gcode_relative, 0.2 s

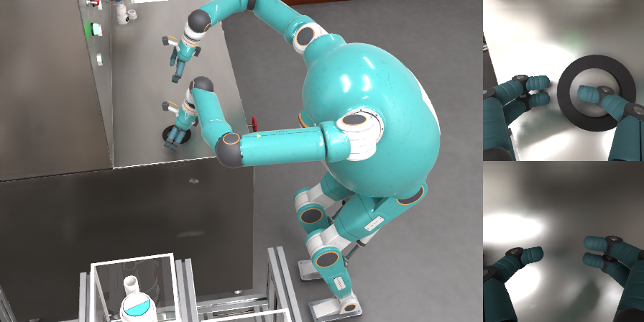R 536 -350 98, 40 -16 -90, -14 -98 12, 46, tips 0 -32 130, 12 31 131, -12 31 131. L 570 -106 4, 45 -5 -89, -33 -94 -11, 32, tips 0 25 130, 12 -24 130, -12 -24 130. Camera 582 1418 1349, -11 -72 -69, -99 16 -1

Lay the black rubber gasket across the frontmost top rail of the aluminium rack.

T1 G91 G1 X0.0 Y0.0 Z0.0 A0.0 B0.0 C0.0 S45.8
T2 G91 G1 X0.0 Y0.0 Z-0.5 A0.0 B0.0 C0.0 S22.3
T2 M100 (thumb) 0.0 -3.8 -0.1
T2 M100 (index) 0.0 4.9 -0.3
T2 M100 (middle) 0.0 4.8 -0.6
